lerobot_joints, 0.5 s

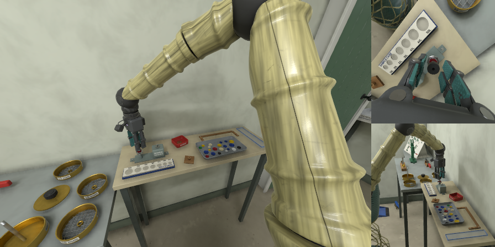R joints 149 10 34 104 -30 -57 110, 684 -14 96, 1 0 -100, 92 40 1, 40. Torso joints 436. Camera 134 -35 464, 82 -35 -46, -39 -92 0
{"j1.pos": 148.8, "j2.pos": 10.0, "j3.pos": 34.3, "j4.pos": 103.9, "j5.pos": -29.9, "j6.pos": -57.0, "j7.pos": 110.4, "grip.pos": 36, "t1.pos": 435.8}

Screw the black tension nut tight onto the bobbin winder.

{"j1.pos": 139.6, "j2.pos": 19.9, "j3.pos": 48.1, "j4.pos": 103.9, "j5.pos": -46.4, "j6.pos": -65.8, "j7.pos": 55.1, "grip.pos": 36, "t1.pos": 437.8}
